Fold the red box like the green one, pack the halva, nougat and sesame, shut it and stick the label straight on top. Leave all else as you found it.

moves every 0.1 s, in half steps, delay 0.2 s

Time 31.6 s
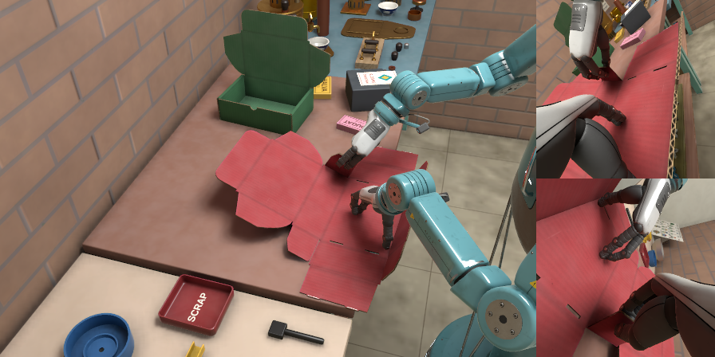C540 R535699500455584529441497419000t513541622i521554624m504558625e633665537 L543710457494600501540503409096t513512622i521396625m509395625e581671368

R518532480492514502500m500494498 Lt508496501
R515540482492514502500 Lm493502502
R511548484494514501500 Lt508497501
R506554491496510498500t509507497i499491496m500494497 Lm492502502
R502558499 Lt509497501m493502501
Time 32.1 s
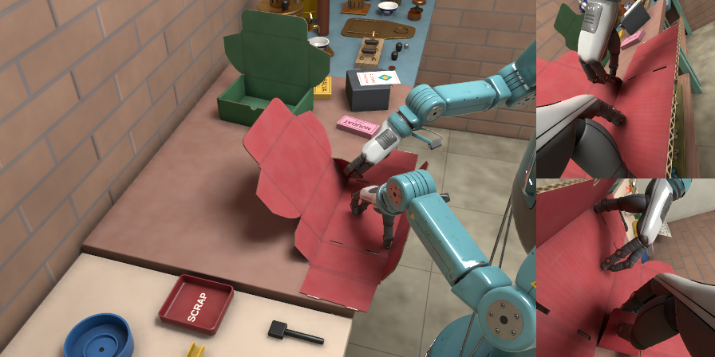C540 R540702495452583528434487426000t511544622i521555625m504558625e641670531 L543710457494600501540503408096t514511622i521395625m507395626e581671367

R499558505t506507498i499491496m500496498 Lm494503501
R497548507500500496500
R497532507t501508498i500491497m500499500
Rt503508498m501498500 Lt504498500
Lm499504501
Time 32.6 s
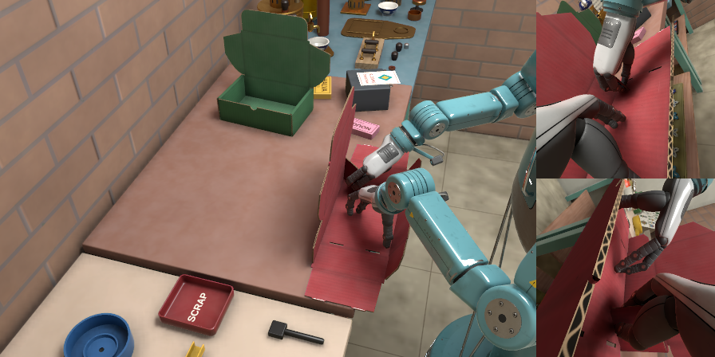C540 R540709493452583529431485429000t513543622i520556624m504555624e644672526 L543710457494600500541502409096t517510622i521395625m500393626e580671368

hold
Lt504499500m500505501
Lt503499500m501506501
Lm502506501
R499532505504500488500 Lm502506502
R496534505514502477500 Lm503507502
R495536503524502467500 Lt502498500m503507502
R495540503528502462500 Lm504508502
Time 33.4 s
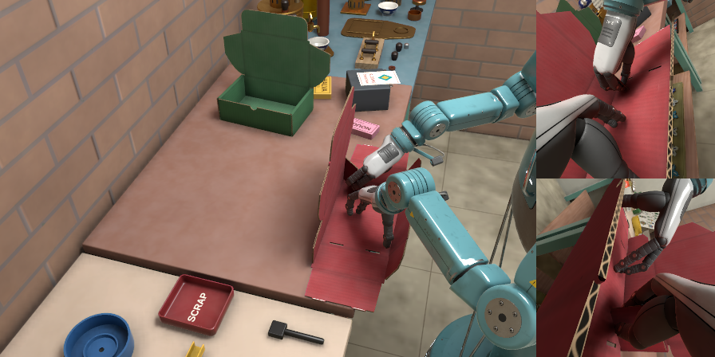C540 R540709493452583528431484429000t513543622i520556625m505556625e643672526 L543710457494600499541502409096t517510622i521395625m500392624e580671369

R496544505530502461500 Li500498499m504508502
R500546507530504461500 Lm505509502
R502548511526502463500 Lt501499501i500497499
R506548513517502473500
R510546517 Lt500498501m504510503
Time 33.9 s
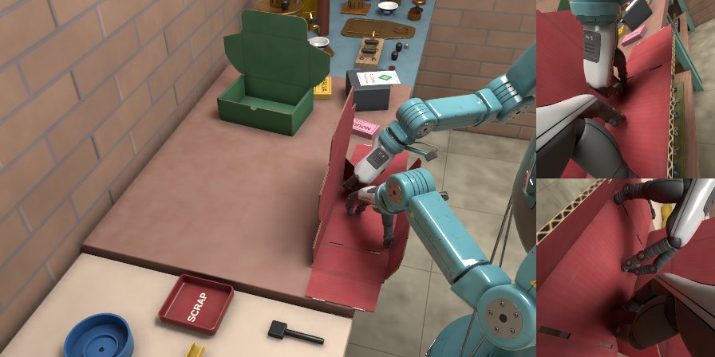C540 R539709491473584547430516430000t514539624i520554623m505554624e629672520 L542710456494600499542502409096t518509622i521396625m502391625e581671369

Lt499498501i500499500m504510503
Li500501500
Lm503511502
Lt498498500
R510542517 Lm503511502
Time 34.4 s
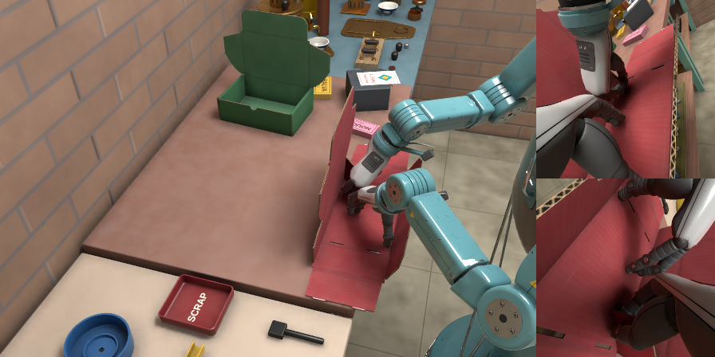C540 R538709491479583552431526432001t515537624i520552623m505554624e625671518 L542710457494600499543502410096t519510622i521394624m504392625e581671369

L505522490496506498500t497487504i500509502m501509501
R508540516 L501486483501512497500t497487503i500515502m500512501
L487458468504518500500t497489502i500513501m500513500
L463454443511520503500t498497500i500504500m499511500
R508538514 L449478416510520501500t499499500i500502500m500504500
R508536514 L443496403510520501500t499501500i500501500m500499500
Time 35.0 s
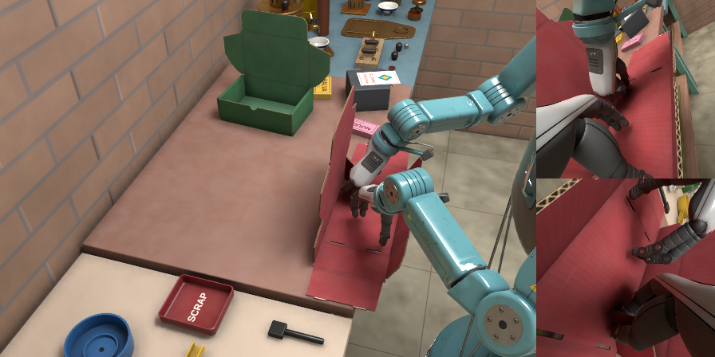C540 R538709491480583553431526432001t515536625i520551622m505554624e624671518 L541704452494600502535504406076t516498625i521409626m504405626e578669364

L441502403508520502500t500495500i500505500m500500499
L441504403508520502500t500500499i500501500m500503500
L441504403510520501500t500499500i500501500m500502500
L442504404510518501500t500501500i500498500m500502500
L434504416510518501500i500499500
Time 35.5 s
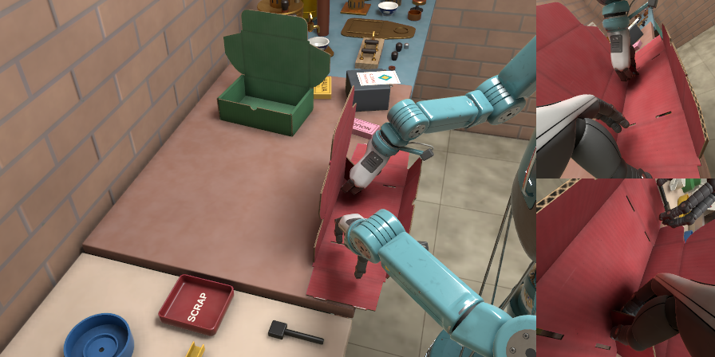C540 R538709491480583553431527432001t516536625i520551622m505554624e624671518 L528703430494599510520511403071t515496625i521411626m504408625e573655342

L419504449508520502500
L406504487508520502500
L406504527511520503500
L430506554510520501500
L486506572508520502500
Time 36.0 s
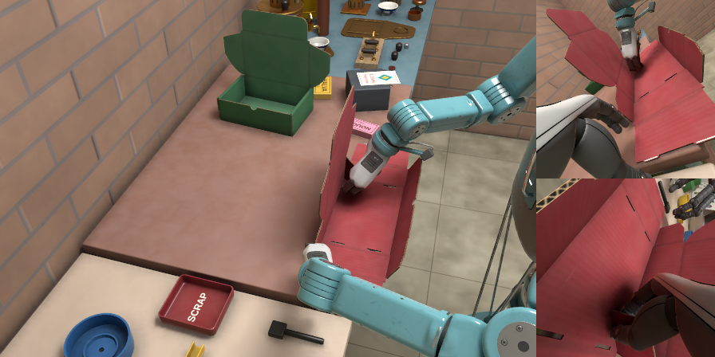C540 R538709491480583553431527432001t516536625i520551622m505554624e624671518 L507703414495598521501521402072t515497625i521410626m504410625e567650342

L539506568507516503500
L577508530
L587506501
L588504505
L576504529
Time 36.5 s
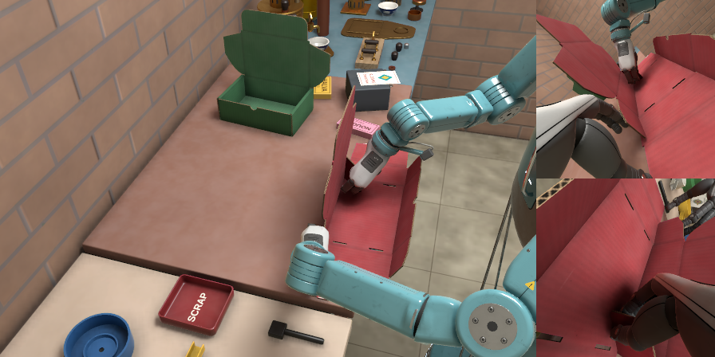C540 R539709492480582553431527433002t515535625i520550622m505554624e624671518 L512704426496596528488527404072t515497625i521410626m504410625e563654353

R508536509 L557504552
L537504564i501498499
L517502569
R507536507 L501502570i500499500
L479500565500502500500m500495500
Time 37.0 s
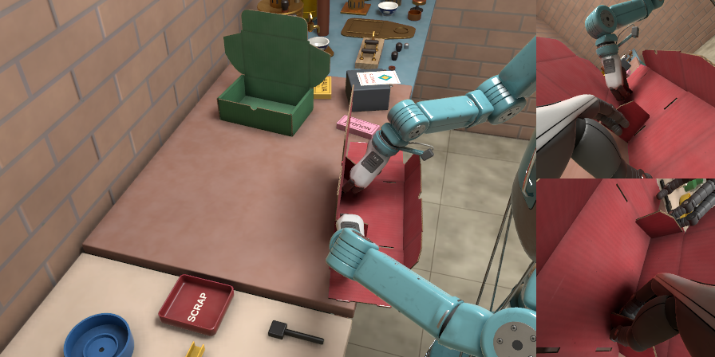C540 R539710492480582554431527433001t515534625i520548621m505553624e624671518 L528704436496596528489527404070t515497625i521410625m504413625e571657347

L472502550
L480502529m499496500
L495502503m499496500
L510502475
L519502451m499496500
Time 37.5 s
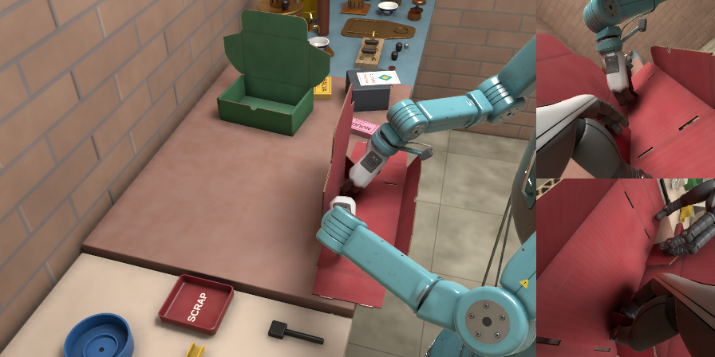C540 R538710493480582554431527433002t516533625i520548621m505553624e624671518 L525704448497596528487528405071t515497625i521409625m505411625e566659358

L516502441
L502502442
L490504452m500501500
L486504462m500503500
L489502478
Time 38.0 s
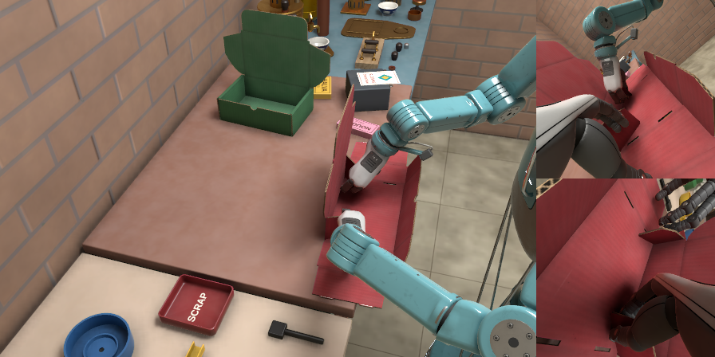C540 R538710493480582554431527433002t516533625i520548621m505553624e624671518 L528704437496596528488528405074t515497625i521409625m504407625e571657348

hold
hold
L522500468
L547498431500498500500
L561498411
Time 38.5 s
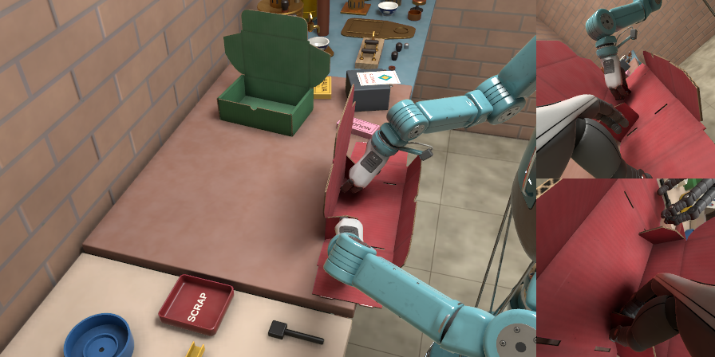C540 R538710493481582554431527433002t516533625i520548621m505553624e624671518 L526704431497596528488528405072t515497625i521409625m504409625e571656346

L562498413500498500500
L562500418e551436422
L567504422499498498500
L574520436
L583534459
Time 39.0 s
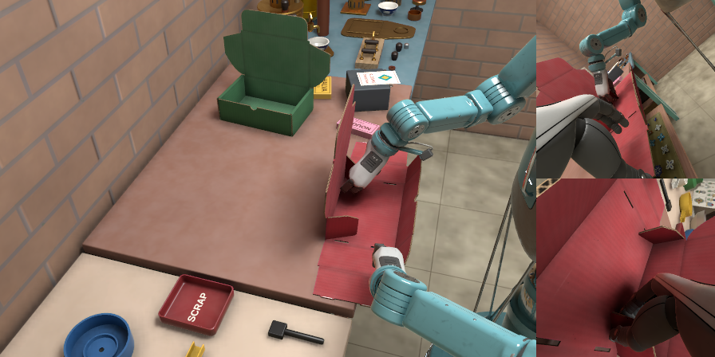C540 R538710493481582554431527433002t516533625i520548621m505553624e624671518 L542703409495596528489528404072t515497625i521409625m504410625e584645326

L582540485
R510536505 L569538509499498498500
L528522549
L488504580
L453486573493500500500
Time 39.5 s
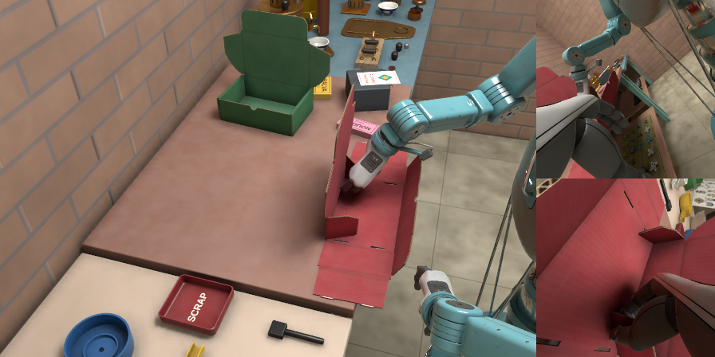C540 R538710493480582554431527433002t516533625i520548621m505553624e624671518 L562711403496596528491527404072t515497625i521409625m504410625e595637317

L439478546484500500500
L432474530480500503500
L431474533482498502500
L439480549488498500500
L454488563m500499500
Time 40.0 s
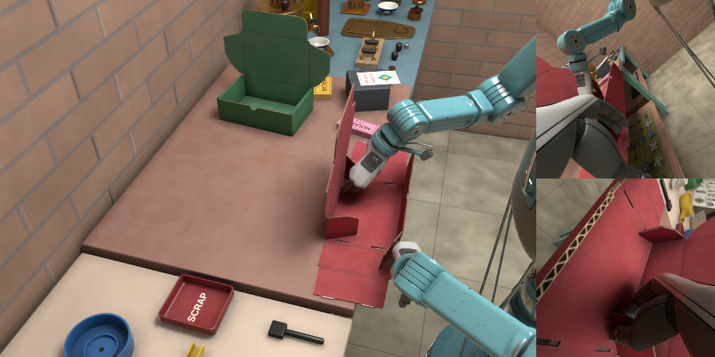C540 R538710493481582554431528433002t516533625i520548621m505553624e624671518 L549707417494598518491517402072t515497625i521409625m504410625e586647326

L480490571
L506488571
L530488564
L543494556
L549504542
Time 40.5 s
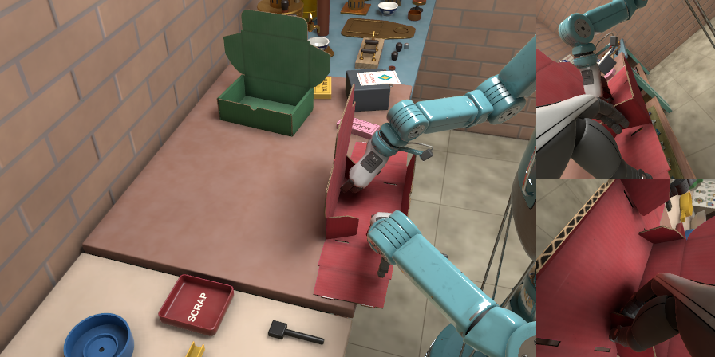C540 R538710493481582554431528433002t516533625i520547621m505553624e624671518 L544703433494599514491514401072t515497625i521410626m504410625e577655340

L547512530
L529512517
L508506505
L477496489
L454488474
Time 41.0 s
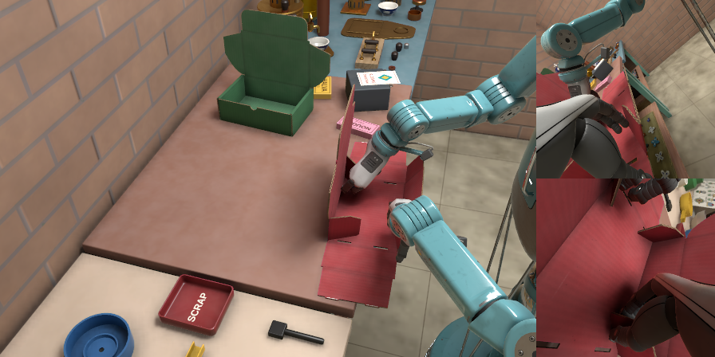C540 R539710492481582554431528433002t516533625i520547621m505553624e624671518 L554704441494599514492514401072t515497625i521410626m504409625e580661345

L452488464
L461492456
L476498456
L483502461
L493502476
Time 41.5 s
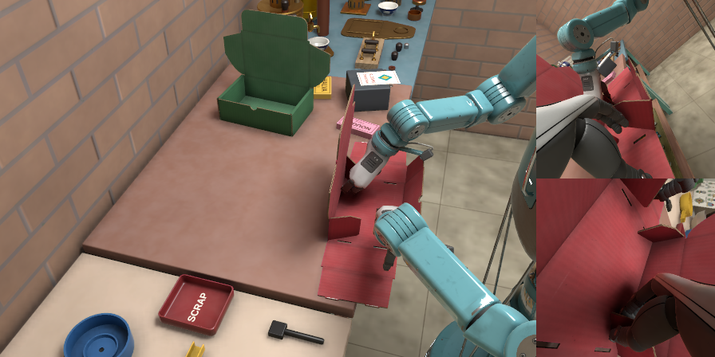C540 R539710492481582554431528433002t516533625i520547621m505553624e624671518 L545701433494599514492514401072t515497625i521409625m504409625e577656341

hold
L498502501
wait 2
R510536508493498500500
R511534510482496509500
R513534511473494517500
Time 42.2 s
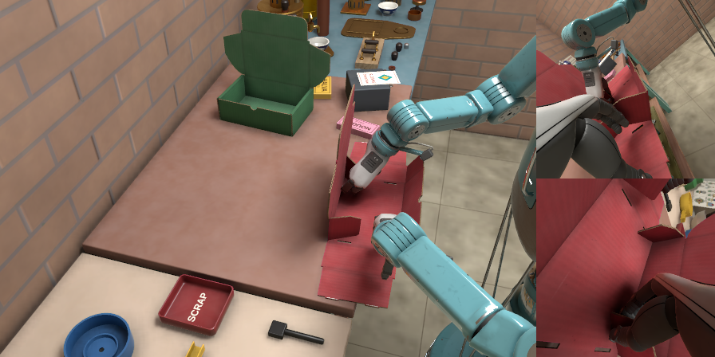C540 R539710492481582554431528433002t516533625i520547621m505553624e624671518 L544702428494599514492514401072t515497625i521409625m504409625e578653337

R513536511469494519500
R512536512469494519500
R511540510469492519500
R508540509
R503540505504496488500
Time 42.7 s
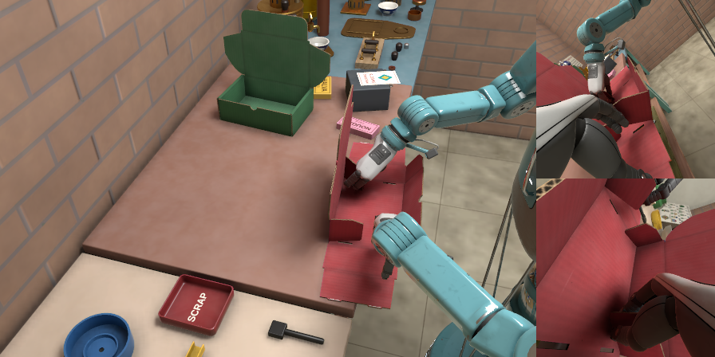C540 R539709493465586537431504427001t515535625i520549622m505553624e636671525 L544702428494599514491514401072t515497625i521409625m504409625e578653337

R501538502524498471500
R500538500533500466500
R502540503533500466500
R503540505532500464500
R506540506526500470500
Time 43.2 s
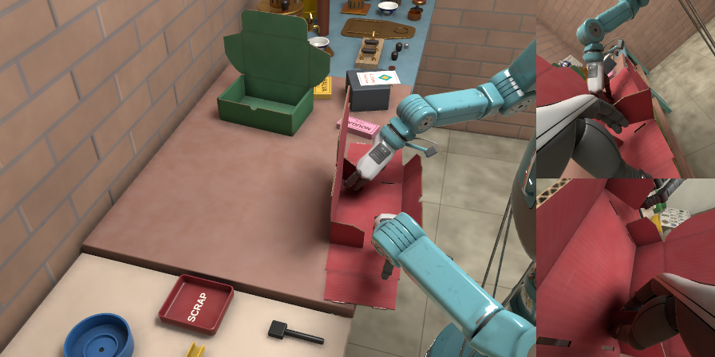C540 R539709492466586537434507425000t515537624i520551622m505553624e633671525 L544702428494599514492514401072t515497625i521409625m504409625e578653337

hold
R511536510505500490500
hold
hold
R509536511 L471508499495498508500
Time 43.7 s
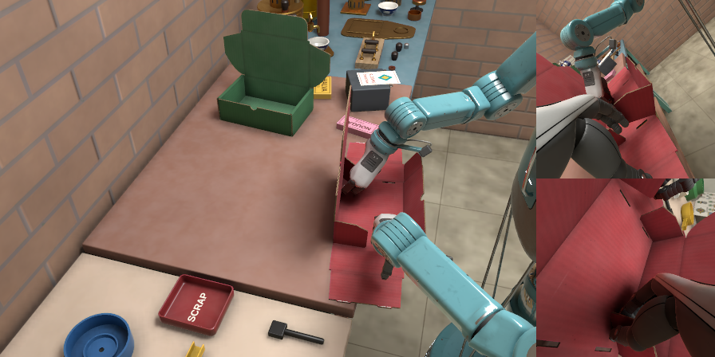C540 R538710492479583551436528428002t516534625i520548621m505553624e623669521 L544702428494599514492514401072t515497625i521409625m504409625e578653337

L444514497491498515500
L430516493488496519500
L433520494487496522500
L451538497487496522500
L471552502488496519500
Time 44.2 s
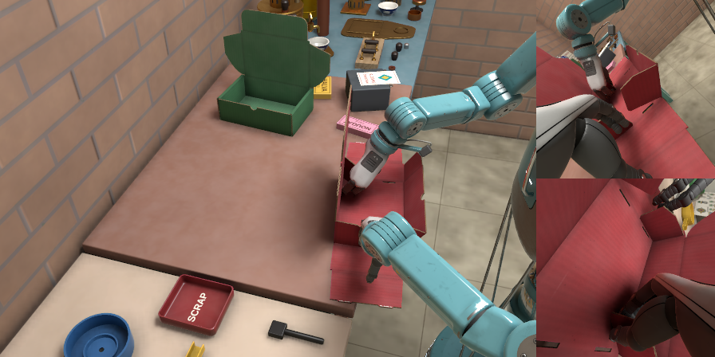C540 R538710492479583551437528428002t516533625i520547621m505553624e623669521 L535704427486599509492508401072t515497625i521409625m504409625e575654339

L487538501493496511500
L495522499496500505500
L483522499496506500500
L469522503495512499500
L461522505496514498500
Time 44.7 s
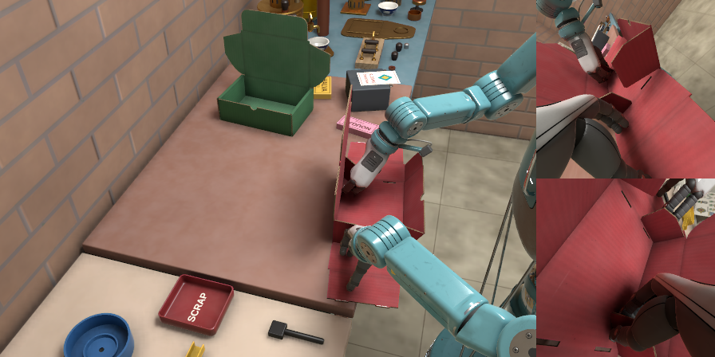C540 R539710492479583551436528428002t516533625i520548621m505553624e623669521 L527709427472596503494502400072t514497625i521409625m504409625e575656343

L461522505497516499500t501500499i501501500
L461522505496516500500
L463522504496514500500
L473520502496508498500t501499500
Li500502501
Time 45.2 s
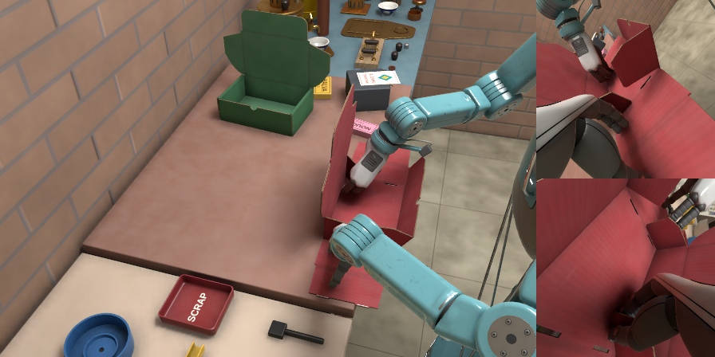C540 R539710492479583552436529428003t517533625i520547621m505553624e623669521 L520709429472596506483502402072t515497624i521409625m504409625e568655348

L495520496496500500500i500503501
Lt501500501
L495520496496500500500i500503501
Li500504501
hold
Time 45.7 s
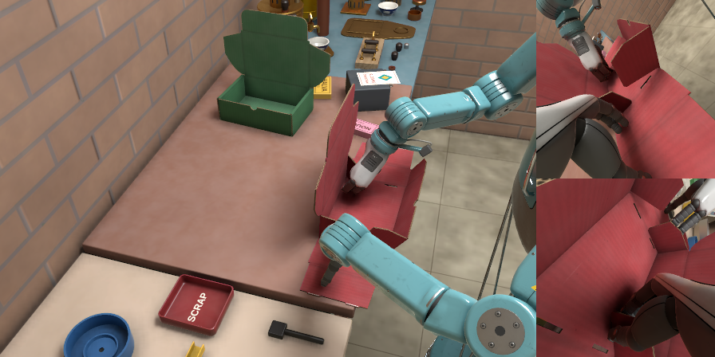C540 R539710492479583552436529429003t517532625i520547621m505553624e623669521 L517709430473596508477502403072t515496624i521408625m504409625e566655350

R509536506503502489500
R506536506510508482500 Li500504501
R505536504515512479500 Lt500501500
R505536504517514478500 Li500505501
R508536505514510480500
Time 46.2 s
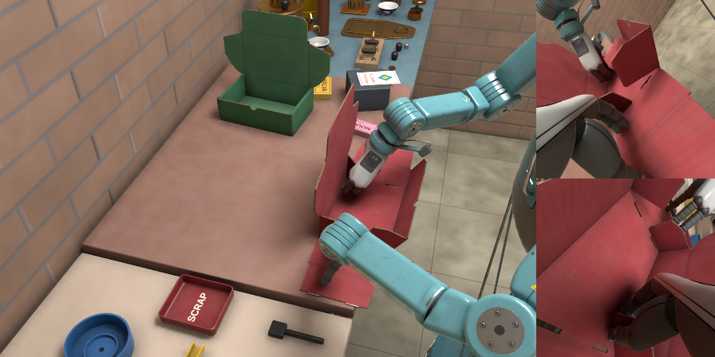C540 R539710492483582554435533431003t517532625i520547621m505553624e621669519 L517709430473596508477502403072t516496625i521409626m504409625e566654350

R509534506508506486500 L497522495t500501500
Lt500501500i500505500
hold
Li500505500
hold
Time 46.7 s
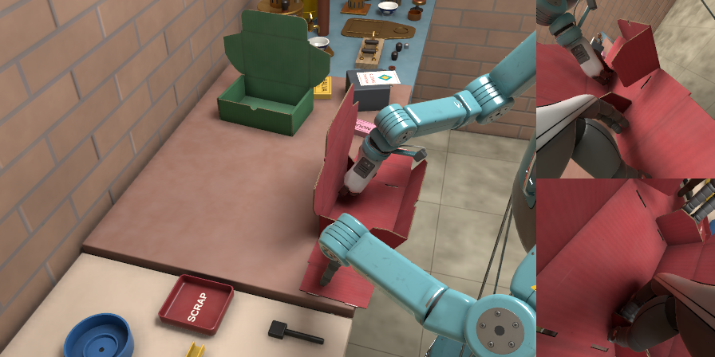C540 R538710492494578562434544439003t517531626i520546620m505553624e615668514 L516709430473596508477502403072t515496624i521409626m504409625e566655350

R510532508501502490500
R508532509501506486500
R507532507500508484500 Li500506500
R507532507500506484500
hold
R509532506501502490500
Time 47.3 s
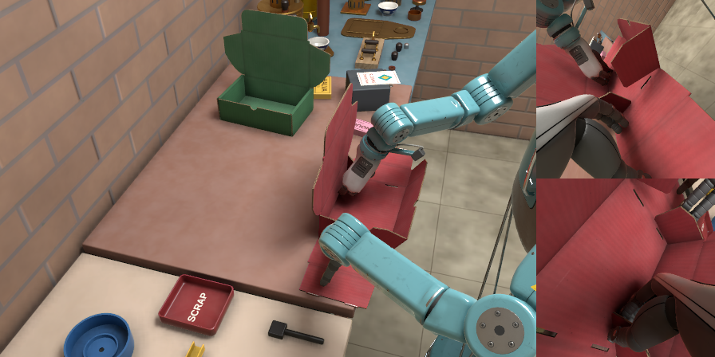C540 R538710492498579562434545440003t517532626i520546621m505553624e614667513 L516709430473596508477502403072t515497624i521409625m504409625e566655350

Li500506501
Lt502500500
hold
L500520493
L505520490
L513506483497500499500t502502500i501504501m500498500
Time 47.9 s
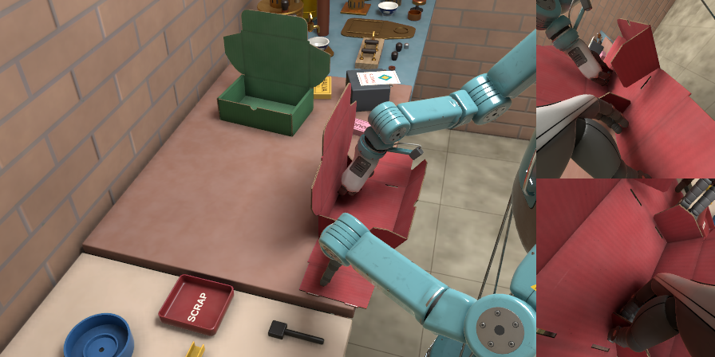C540 R538710492501580561434546441003t517532625i520546621m505553623e613667513 L517709430473596508477502403072t514497624i521409625m504409625e566655350

L518484475502500496500t503503500
R510532508 L523468465512502493500t503503500
L529464456524504490500t500501500i500498500
R510530508 L537476445531506490500t499500500i500496499
L539482441536504490500i500496499
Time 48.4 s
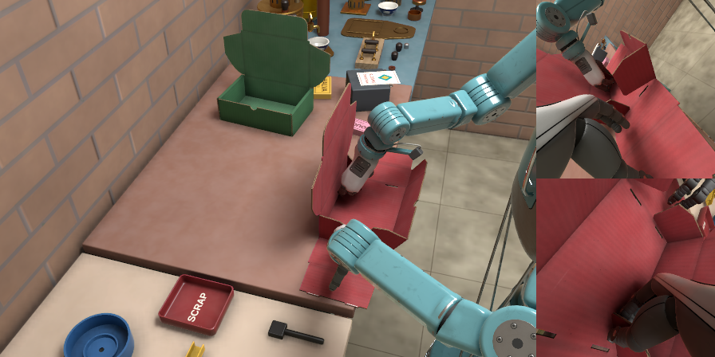C540 R538710492501580560434546441003t517531626i520546620m505552623e613667513 L521705425476596514476508403074t517499624i521413626m504408625e569652344

L536488440538504489500
L535496441537506487500i500498500
L527514448535506488500
L513536464535506488500
L505550485533504489500
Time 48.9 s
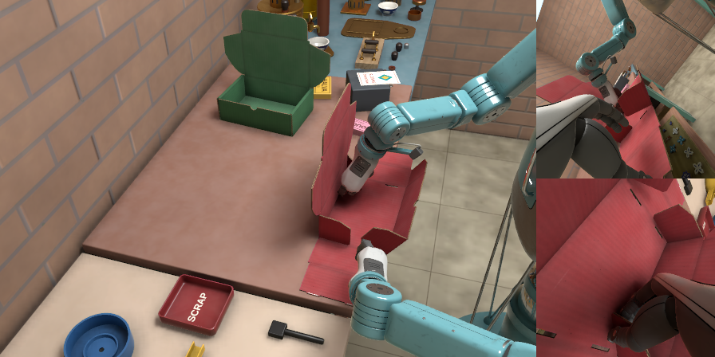C540 R538710492501580560434546441003t517531625i520546621m505552623e613667513 L530701412485590541474537411076t516499624i521408625m504408625e582648329

L503556501528504492500
L506544522518504496500
L513524544508502498500
L513492548
L511460533
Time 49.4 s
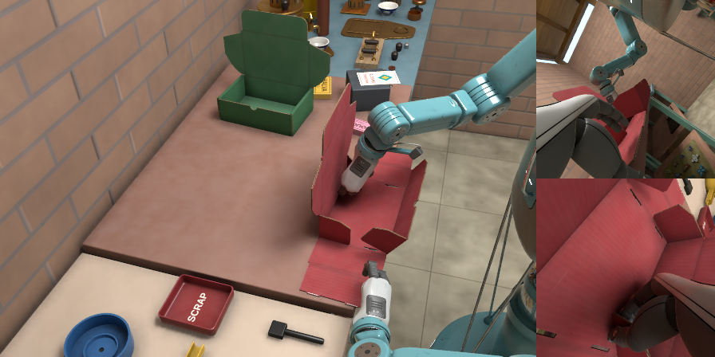C540 R538710492501580560434546441003t517531625i520546621m505552623e613667513 L534711411494576565475562425076t516499624i521407625m504408625e586659338

L506430522
L506412522
L510404531t500497500e494466464
L514408543e488468472
L517418555501498502500e487478482
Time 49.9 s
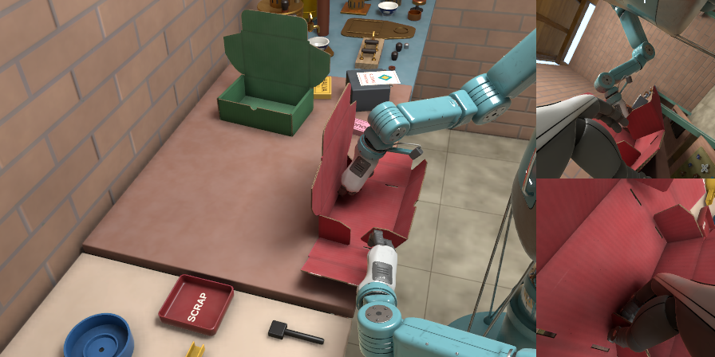C540 R538710492501580560434546441003t517531625i520546621m505552623e613667513 L537696418494576564475561425078t516500624i521407625m504408625e588657335

L519430566503496505500t499498501e490490495
L522444574504494507500
L520458579504492510500t498497501
L519472580505490511500
L516484577506490513500
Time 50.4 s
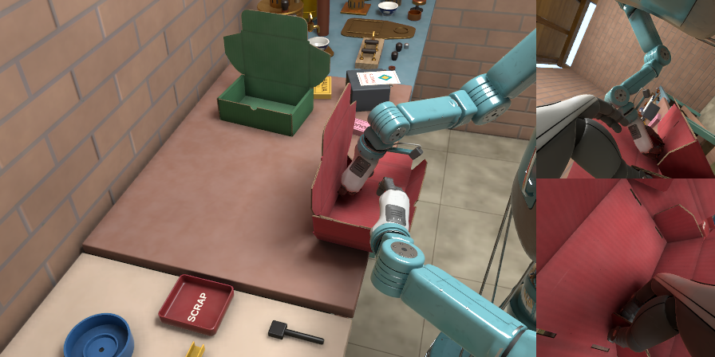C540 R538710492501580561434546441003t517531625i520546621m505553623e613667513 L542678432490576565475561425077t516500625i521407625m504408625e585652331

L512492558505492509500t499498500
hold
L498500508501500502500
hold
hold
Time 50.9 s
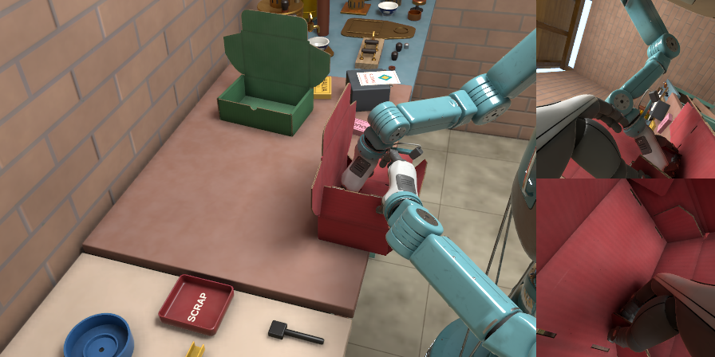C540 R538710492501580560434546441003t517531625i520546621m505552623e613667513 L546674447479572566476562425076t514498625i521407625m504408625e582655336

L498504501t500499499
L494504494499500498500
L476506461500494493500t501499499
L456508424500490488500
L446510404500488484500t501500500
L444514401500488484500e522470463
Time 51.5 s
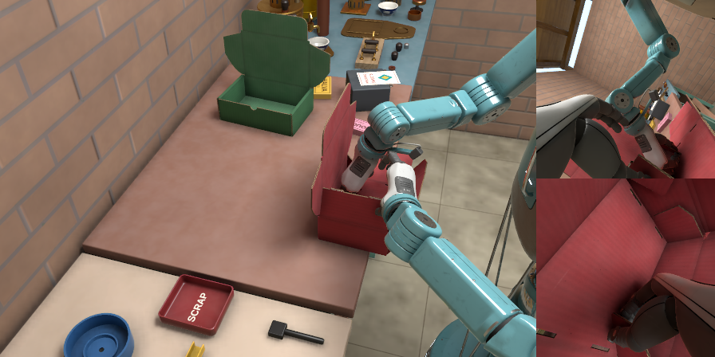C540 R538710492501580560434546441003t517531625i520546621m505552623e613667513 L544674444479573566477562425075t514498624i521407625m504408625e583654335

L449522398498488485500t500501501
L456532398498488485500
L466542399498488485500
L473552402498486485500
L481570415500486484500
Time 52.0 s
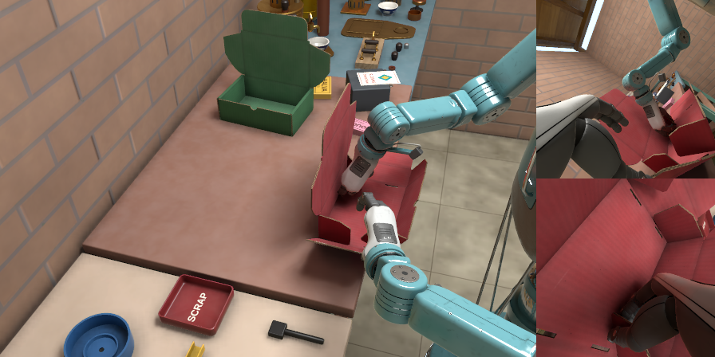C540 R538710492501580560434546441003t517531625i520546621m505552623e613667513 L532678418483575563494563423076t515499624i521407625m504408625e590648326

L494582440500488484500e519516507
L514572496497488483500
L529548548497488483500
L532512565499488487500
L527484556500490488500
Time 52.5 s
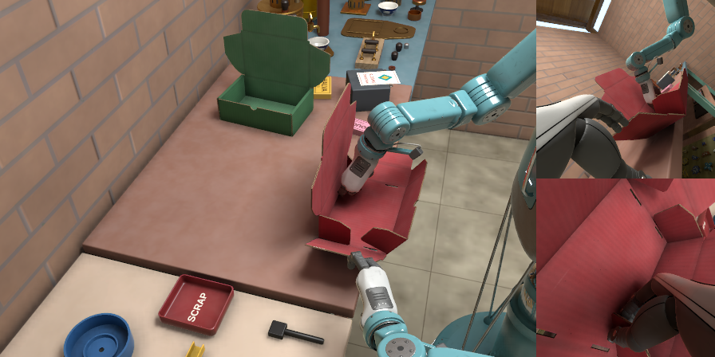C540 R538710492501580561434546441003t517531625i520546621m505552623e613667513 L529695401486578561511563423076t515499625i521407625m504408625e596651326

L525470548500492488500
L526466550501492486500e487474482
L537466564500490481500e471464480
L542466573499486479500e452454480
L533478557500488484500
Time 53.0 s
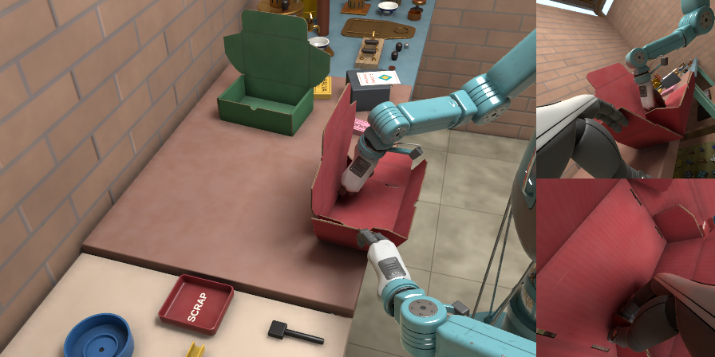C540 R538710492501580560434546441003t517531625i520546621m505552623e613667513 L538692416490580560525560424076t515499625i521408625m504408625e597649324

L519492531499490491500
L512500523499494494500
L511502526499498494500
L509502518497496495500
L508502509497494495500
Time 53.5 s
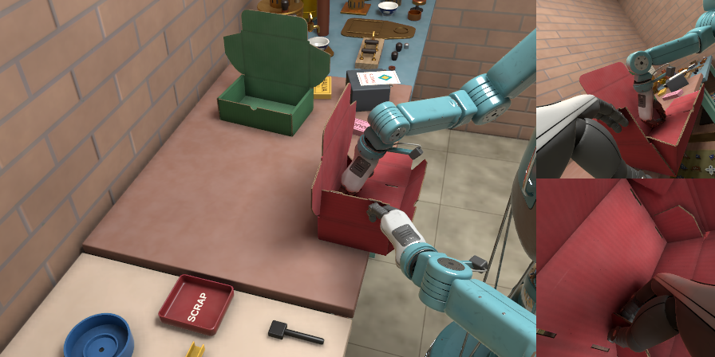C540 R538710492501580561434546441003t517531625i520546621m505552623e613667513 L546687427494581558539555426076t515499625i521408625m504408625e586639321

L509502506497492495500
L512506516496492493500
L522514531493486488500
L532522548490480483500
L537532557486478481500e447532556
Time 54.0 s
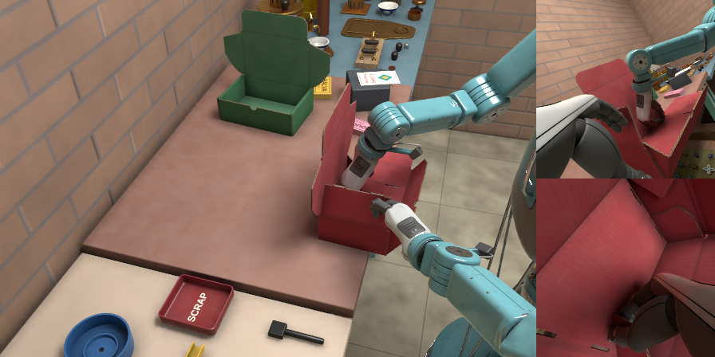C540 R538710492501580561434546441003t517531625i520546621m505552623e613667513 L548687431494583556546552428076t515499625i521407625m504408625e573630323

L528536558486480481500i501501500
L486524553490488487500
L447514544
R509530506 L447526528
L471540513
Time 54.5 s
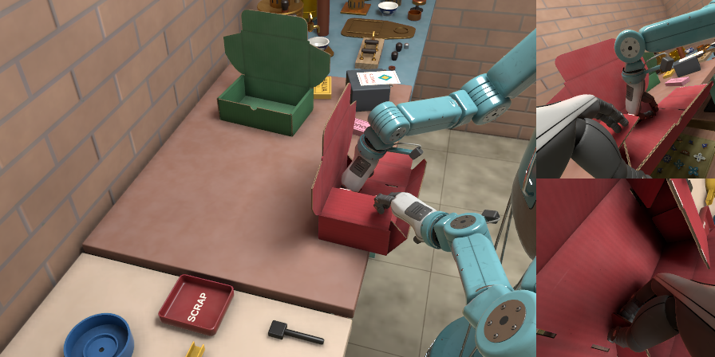C540 R538710492501580561434546441003t517531625i520546621m505553623e613667513 L554693443497588548564539434075t515499625i521408625m504409624e562636335

L490536506t500497500m499498502
hold
Lt500499500m497499504
hold
hold
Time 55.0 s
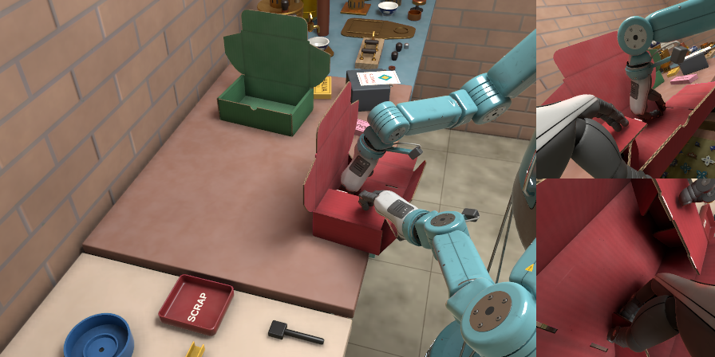C540 R538710493502579561434547441003t518531626i520546621m505552623e613667513 L547695446495587549563541434076t515499624i521408625m506408623e560638339

Lm497500503
L497524502m497502503
Lm497504503
Lm497505503
hold
L497526502m497506502
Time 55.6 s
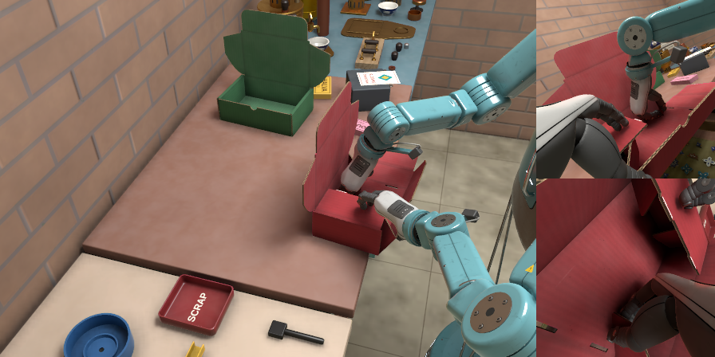C540 R538710493502579561434547441003t518531626i520546621m505552623e613667513 L547695446494587549563541434077t515498624i521408625m505404625e560638339

Lm497506502
Lm497507502
Lm497508501
hold
Lt500496500i500505500m499505500
Lt500499500i500510500m500509500
Li500512500m500513500
Lt500501500i500506500
Li499506500m499513501
L499526498m499513501
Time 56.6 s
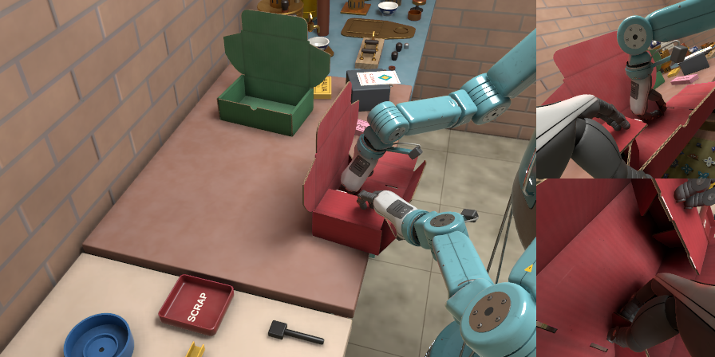C540 R538710493502579561434547441003t518531626i520546621m505552623e613667513 L547695447494587549563541434073t516499624i522416625m505405624e560638339

hold
Lm499513501
hold
Lm499513501
hold
Lt499495501i499503500m499503501
Lt500488501i499506500m499505501
Lt500483500i499510499m499507501
Lt500484500i499512499
L500520500t500488499i500511499m499510500
L500516500t500490499i500511499m499513500
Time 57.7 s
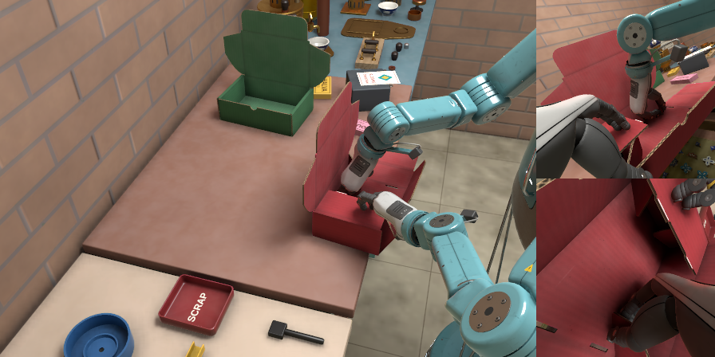C540 R538710493502579561434547441003t518531626i520546621m505552623e613667513 L547696447495587549563540434065t516492625i521418625m505405624e560639339

L500516500t500490499i500510499m499513500
L498514501t500490498i500508499m499512499
L497516499m500511500
L497518499t500497500
L497516499t499501501i500500501
